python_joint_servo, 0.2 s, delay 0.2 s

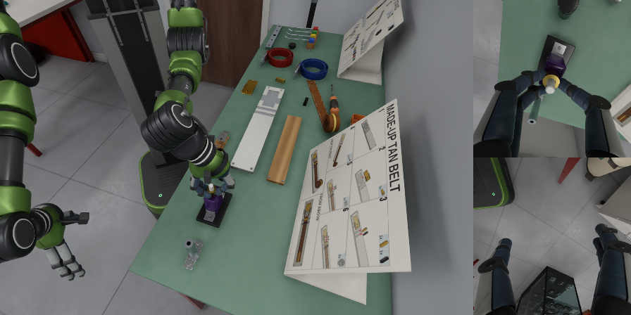R joints 2 47 29 -2 -116 -2, 636 -246 905, 0 0 -100, 100 0 0, 126, tips 0 -75 146, 12 74 147, -12 74 147. L joints -17 29 73 -38 -95 -101, 640 111 967, -1 -4 -100, 39 92 -4, 12, tips 0 16 144, 12 -17 147, -12 -9 145. Torso joints 736. Base. Camera 957 72 1507, -58 20 -79, 33 94 -1
right.servo_j([0.039, 0.818, 0.514, -0.028, -2.027, -0.043])
right.gripper.move(0.126)
right.move_thumb(0.000, -0.075, 0.146)
right.move_index(0.012, 0.074, 0.147)
right.move_middle(-0.012, 0.074, 0.147)
left.servo_j([-0.301, 0.498, 1.267, -0.655, -1.658, -1.763])
left.gripper.move(0.012)
left.move_thumb(0.000, 0.016, 0.144)
left.move_index(0.012, -0.017, 0.147)
left.move_middle(-0.012, -0.009, 0.145)
torso.move(0.736)
base.move(0.000, 0.000, 0.000)

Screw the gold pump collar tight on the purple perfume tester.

right.servo_j([0.039, 0.813, 0.523, -0.028, -2.032, -0.042])
left.servo_j([-0.294, 0.451, 1.343, -0.611, -1.537, -1.977])
left.gripper.move(0.000)
left.move_thumb(0.000, 0.004, 0.138)
left.move_index(0.012, 0.001, 0.140)
left.move_middle(-0.012, -0.002, 0.142)
